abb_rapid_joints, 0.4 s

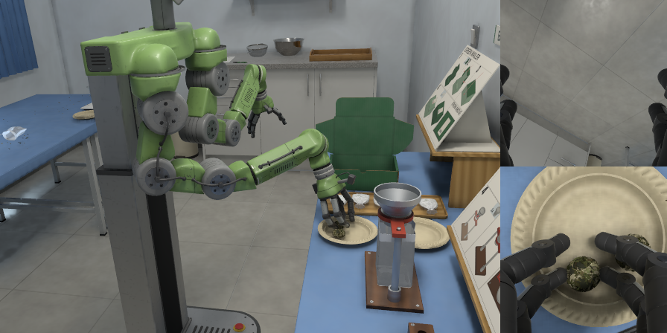R joints -33 -14 75 46 124 112 -74, 530 -2 27, 37 -15 -91, -38 -92 0, 21, tips 18 -19 146, 18 18 147, -18 22 148, -18 -23 147. L joints 75 -29 85 71 129 137 85, 191 613 134, 9 33 -94, -84 -49 -25, 126, tips 18 74 147, 18 -74 147, -18 -74 147, -18 74 147. Torso joints 618. Base. Camera 551 -1264 706, -21 91 -37, 98 21 -5
T_ROB_R: MoveAbsJ [-33.2,-14.4,74.7,45.6,124.1,111.8,-73.9], vmax, fine, tool0;
T_ROB_R: g_MoveTo 20.9;
T_ROB_R: Set_thumb [18.5,-19.0,145.9];
T_ROB_R: Set_index [18.4,17.9,146.8];
T_ROB_R: Set_middle [-18.4,22.0,147.7];
T_ROB_R: Set_ring [-18.4,-23.3,147.4];
T_ROB_L: MoveAbsJ [75.3,-29.1,85.5,71.0,128.7,136.9,85.2], vmax, fine, tool0;
T_ROB_L: g_MoveTo 126.1;
T_ROB_L: Set_thumb [18.4,74.0,146.6];
T_ROB_L: Set_index [18.4,-74.1,146.5];
T_ROB_L: Set_middle [-18.4,-74.1,146.5];
T_ROB_L: Set_ring [-18.4,74.1,146.5];
Set_torso [617.8];
Set_base [0.0,0.0,0.0];

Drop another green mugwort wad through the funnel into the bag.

T_ROB_R: MoveAbsJ [-31.9,-14.6,79.2,45.0,122.0,116.3,-78.9], vmax, fine, tool0;
T_ROB_R: g_MoveTo 4.9;
T_ROB_R: Set_thumb [18.5,-13.2,143.5];
T_ROB_R: Set_index [18.4,7.2,141.5];
T_ROB_R: Set_middle [-18.4,6.8,141.2];
T_ROB_R: Set_ring [-18.4,-9.1,141.8];
Set_base [-0.1,0.1,0.0];
